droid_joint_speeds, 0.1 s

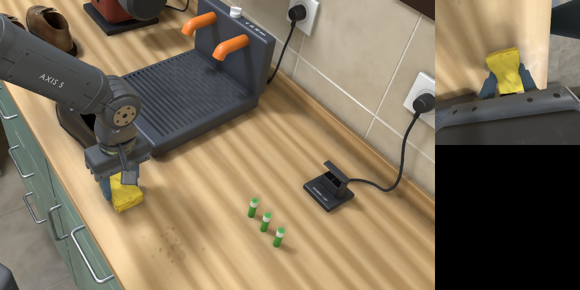R joints 44 18 118 0 44 90, 278 -249 19, 0 0 -100, -72 69 0, 47. Camera -277 -470 753, 70 5 -71, 17 -98 10

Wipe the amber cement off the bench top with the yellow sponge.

[0.13, 0.00, 0.01, 0.00, -0.01, -0.13, 0.58]
